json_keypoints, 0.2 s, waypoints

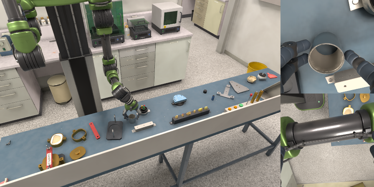R 277 -198 1552, 0 0 -100, 100 0 0, 126, tips 0 -75 146, 12 74 147, -12 74 147. L 477 262 901, 0 0 -100, 42 91 0, 51, tips 0 35 146, 12 -33 147, -12 -33 146. Base. Camera 1337 4 1853, -72 27 -64, 36 93 -1
{"right": {"points": [277.1, -198.3, 1671.6, 203.8, -198.4, 1551.8, 349.9, -198.4, 1551.5], "thumb": [0.0, -74.8, 145.6], "index": [11.5, 73.6, 146.7], "middle": [-11.5, 73.6, 146.7]}, "left": {"points": [477.1, 262.9, 1021.2, 491.6, 294.6, 901.0, 461.9, 230.3, 901.3], "thumb": [0.0, 34.5, 145.8], "index": [11.5, -33.4, 146.8], "middle": [-11.5, -33.4, 146.4]}, "base": [0.0, 0.0, 0.000]}

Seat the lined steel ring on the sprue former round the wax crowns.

{"right": {"points": [276.9, -198.4, 1671.7, 203.7, -198.4, 1551.8, 349.8, -198.4, 1551.6]}, "left": {"points": [477.2, 262.9, 1021.2, 489.7, 290.3, 901.0, 463.9, 234.7, 901.3], "thumb": [0.0, 28.5, 145.8], "index": [11.5, -28.4, 146.8], "middle": [-11.5, -28.4, 146.4]}}
